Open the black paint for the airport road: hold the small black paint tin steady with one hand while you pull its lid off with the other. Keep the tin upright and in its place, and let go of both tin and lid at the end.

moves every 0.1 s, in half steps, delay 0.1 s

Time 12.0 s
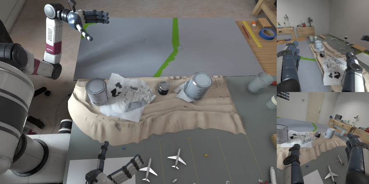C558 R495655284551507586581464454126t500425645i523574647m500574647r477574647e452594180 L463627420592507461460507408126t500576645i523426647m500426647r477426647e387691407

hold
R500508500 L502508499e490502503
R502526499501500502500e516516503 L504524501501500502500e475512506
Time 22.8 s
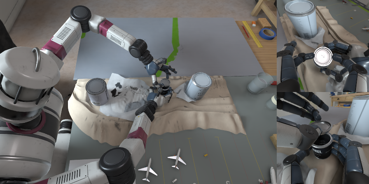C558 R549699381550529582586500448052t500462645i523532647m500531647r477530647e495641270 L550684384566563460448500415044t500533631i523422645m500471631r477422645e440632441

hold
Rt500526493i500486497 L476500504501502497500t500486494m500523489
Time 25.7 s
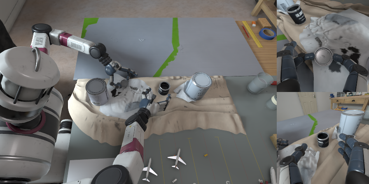C558 R538684363550529582586500448088t500446645i523553647m500552647r477552647e495620253 L493702394563562453431517430045t500534630i523422645m500472631r477422645e380659442

Lt500504505m500495501
Lt500502503i500488494m500494505r500488494
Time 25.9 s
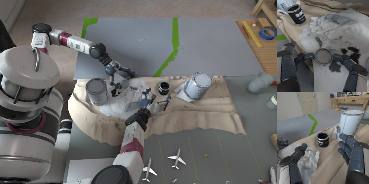C558 R538684363550529582586500448088t500446645i523553647m500552647r477552647e495620253 L493702394563562453431517430048t500536632i523422645m500470631r477422645e380659442

Lt500499499i500486492r500483491
Li500486492r500481488
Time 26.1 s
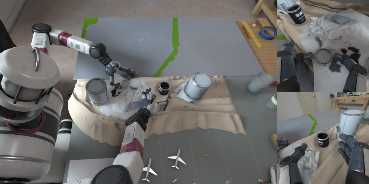C558 R538684363550529582586500448088t500446645i523553647m500552647r477552647e495620253 L493702394563562453431517430054t500538634i523417642m500466634r477416643e380659442

Li500487491
Lt500500499i500490493
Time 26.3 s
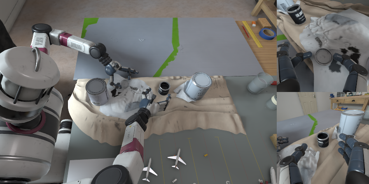C558 R538684363550529582586500448088t500446645i523553647m500552647r477552647e495620253 L493702394563562453431517430054t500536633i523408637m500464636r477405635e380659442

L500498500t500505506i500491493m500495507r500495496
L500496500t500507508r500495496
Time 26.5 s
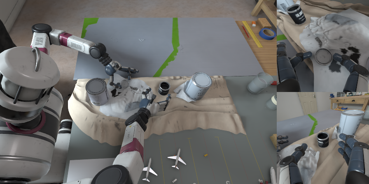C558 R538684363550529582586500448088t500446645i523553647m500552647r477552647e495620253 L493702394563562453431517430054t500536633i523402633m500464636r477405636e380659442

L498488501
L497478503r500496496
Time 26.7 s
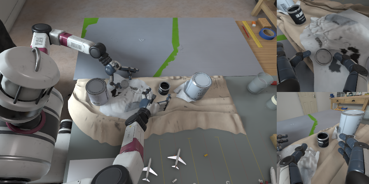C558 R538684363550529582586500448088t500446645i523553647m500552647r477552647e495620253 L493702394563562453431517430064t500541639i523398630m500459642r477401633e380659442

L494466506r500497497
L490454509r500497497
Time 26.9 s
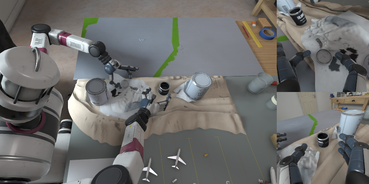C558 R538684363550529582586500448088t500446645i523553647m500552647r477552647e495620253 L493699394563562453431517430066t500543641i523398630m500459643r477401632e380660442

L484446516
L480440521
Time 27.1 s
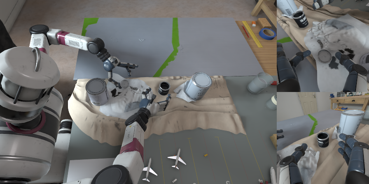C558 R538684363550529582586500448088t500446645i523553647m500552647r477552647e495620253 L492693396563562453431517430067t500544641i523398629m500459643r477401633e378660441

L476442523
L478450522
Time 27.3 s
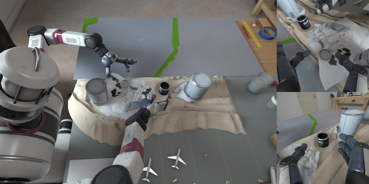C558 R538684363550529582586500448088t500446645i523553647m500552647r477552647e495620253 L489687398563562453431518430066t500543641i523398629m500459643r477401632e376662440

L483468518500502500500
L492486509
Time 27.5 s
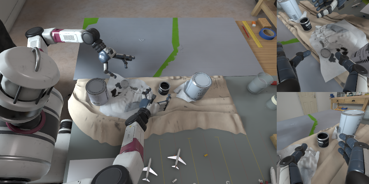C558 R538684363550529582586500448088t500446645i523553647m500552647r477552647e495620253 L487682400563562453431518430066t500543641i523398629m500459643r477401632e373663439

hold
hold
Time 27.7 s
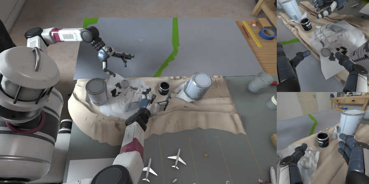C558 R538684363550529582586500448088t500446645i523553647m500552647r477552647e495620253 L486681401563562453430518431066t500543641i523398629m500459643r477401632e373663439

hold
hold
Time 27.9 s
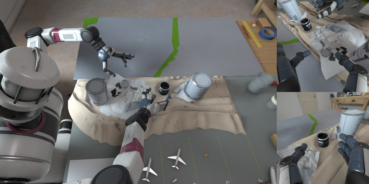C558 R538684363550529582586500448088t500446645i523553647m500552647r477552647e495620253 L486681401563562453430518431066t500543641i523398629m500459643r477401632e373663439

hold
hold
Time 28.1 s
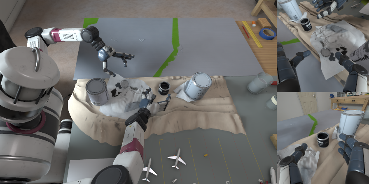C558 R538684363550529582586500448088t500446645i523553647m500552647r477552647e495620253 L486681401563562453430518431066t500543641i523398629m500459643r477401632e373663439

hold
Lr500496496
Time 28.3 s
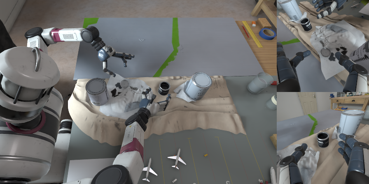C558 R538684363550529582586500448088t500446645i523553647m500552647r477552647e495620253 L486681401563562453430518431066t500543641i523398629m500459643r477401632e373663439

done
